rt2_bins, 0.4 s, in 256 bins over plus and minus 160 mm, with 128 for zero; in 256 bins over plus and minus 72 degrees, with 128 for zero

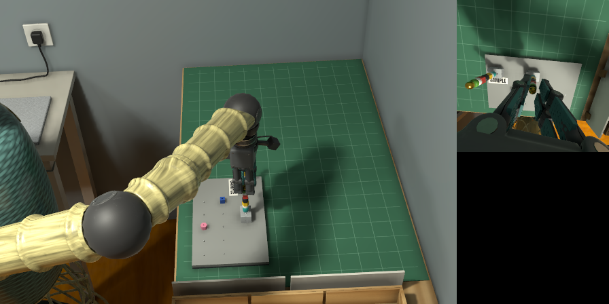R 601 293 138, 0 0 -100, 17 -99 0, 19. Camera 993 -807 1315, -27 69 -67, 94 33 -4

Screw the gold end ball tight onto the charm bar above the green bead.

0 128 129 128 128 128 209 212
